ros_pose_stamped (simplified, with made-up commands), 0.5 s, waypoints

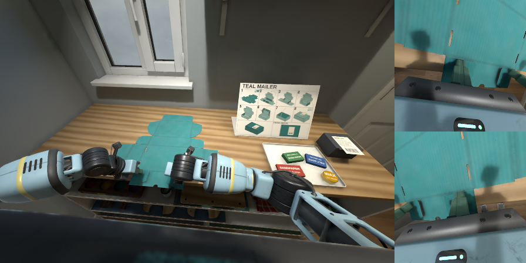R 393 116 22, 39 23 -89, 1 -97 -25, 0. L 390 298 22, 38 -23 -90, 0 -97 25, 0. Base. Head 5 43. Camera 99 7 564, 73 6 -68, 9 -100 0
right_pose: {position: {x: 0.3934, y: 0.1164, z: 0.0218}, orientation: {x: -0.973, y: 0.021, z: -0.196, w: 0.123}}
right_gripper: {position: 0.0000}
left_pose: {position: {x: 0.3897, y: 0.2978, z: 0.0223}, orientation: {x: 0.974, y: 0.023, z: 0.192, w: 0.122}}
left_gripper: {position: 0.0000}
base: {forward: 0.0000, left: 0.0000, turn_left: 0.000}
head: {pan: 0.087, tilt: 0.751}

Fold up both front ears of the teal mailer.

right_pose: {position: {x: 0.3912, y: 0.0424, z: 0.0179}, orientation: {x: -0.974, y: 0.016, z: -0.192, w: 0.120}}
left_pose: {position: {x: 0.3874, y: 0.2229, z: 0.0193}, orientation: {x: 0.974, y: 0.023, z: 0.188, w: 0.126}}
left_gripper: {position: 0.0005}
